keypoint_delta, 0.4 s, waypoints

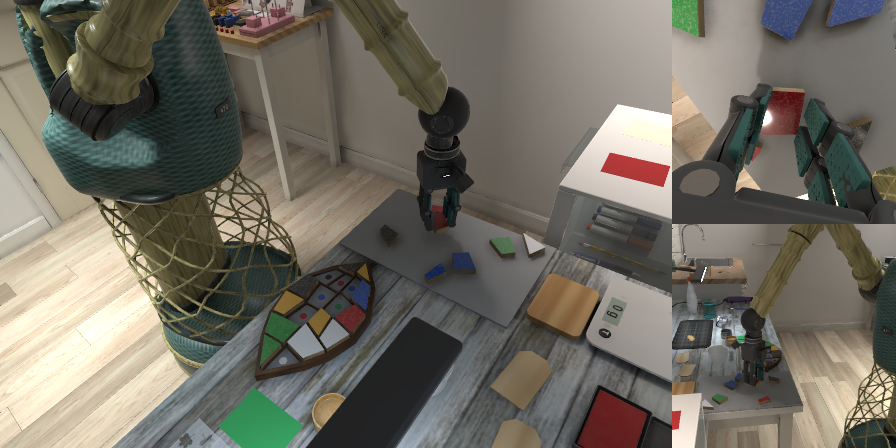R 152 599 696, 1 100 0, -99 1 -12, 35. Camera 668, -6 65 75, 100 10 0

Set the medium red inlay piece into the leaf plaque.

R430499449482501524514500476
